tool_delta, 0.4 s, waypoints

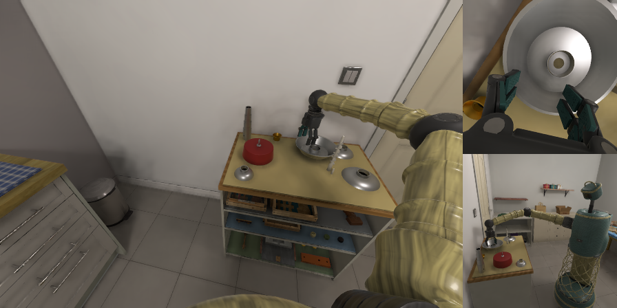R 429 545 857, 0 100 0, 20 0 -98, 80. Base. Camera 630, 0 61 79, 100 0 0

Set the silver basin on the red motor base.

R556531505500500500500 B500500500
